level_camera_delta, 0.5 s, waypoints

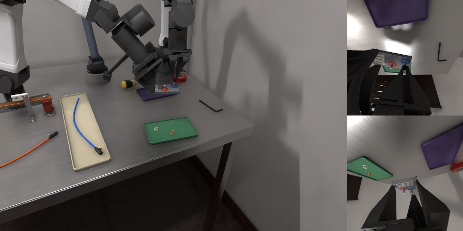R -58 336 648, 64 77 7, -13 2 99, 51. L 19 308 675, 3 95 -31, 99 1 13, 8. Camera 425, 3 57 82, 100 -5 0

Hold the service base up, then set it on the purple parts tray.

R500500500499499500490 L499505500502498501495
